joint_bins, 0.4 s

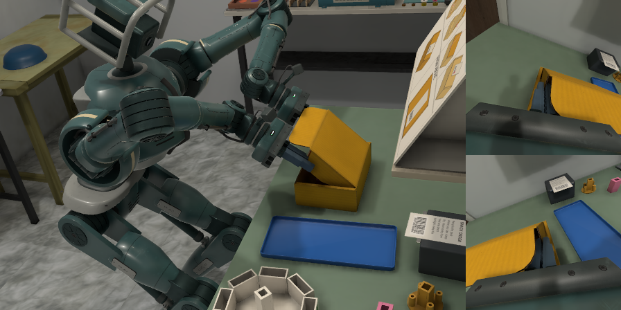R joints 128 22 -123 125 -130 73 121, 502 -78 848, 85 -3 -52, -8 -99 -7, 2. L joints 114 33 -108 126 -136 81 108, 505 95 851, 85 1 -52, 6 -100 7, 2. Torso joints 156. Base. Camera 783 -1037 1529, -37 76 -53, 93 35 -14

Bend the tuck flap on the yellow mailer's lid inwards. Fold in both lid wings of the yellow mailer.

116 120 113 143 78 153 156 0 121 125 108 144 79 140 149 0 128 128 128 128
